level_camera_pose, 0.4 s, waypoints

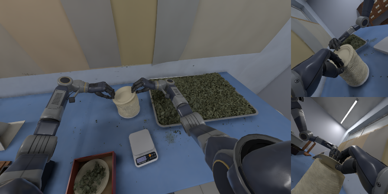R -71 450 466, -86 47 -18, -46 -88 -10, 2, tips 15 39 125, 24 57 125, 7 55 125, -10 40 66, -21 39 59. L -213 470 437, 49 87 10, -85 50 -18, 4, tips 15 -37 125, 23 -56 126, 6 -56 125, -10 -40 66, -22 -39 60. Base. Head -12 47. Camera 1382, 0 73 68, 100 0 0
R482612366414547482454412490002t500500500i500500500m500500500r500500500l500500500 L447618359549587510415550482004t500500500i500500500m500500500r500500500l500500500 B500500500 E500500

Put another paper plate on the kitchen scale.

R483613367414547482454412490000t501512496i499495499m499494498r500500499l500501499 L447617359t500499500r500501500
